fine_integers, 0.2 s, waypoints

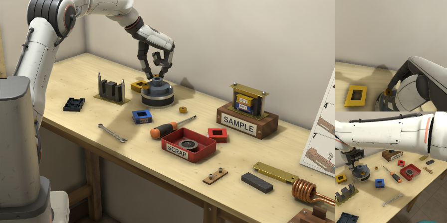R 713 -376 86, 2 1 -100, 22 -97 -1, 7, tips 20 46 176, 23 87 178, 9 62 97, -14 57 86, -30 57 78. Base. Camera -1066 -263 799, 90 -8 -43, -8 -100 1
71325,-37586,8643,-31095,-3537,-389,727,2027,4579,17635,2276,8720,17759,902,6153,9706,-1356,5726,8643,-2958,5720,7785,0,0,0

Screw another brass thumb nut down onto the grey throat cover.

71368,-37550,8629,-31312,1647,-126,0,2327,5779,17335,2408,7597,17407,902,6153,9306,-1456,5826,8243,-2976,5785,7573,-1,-4,-3
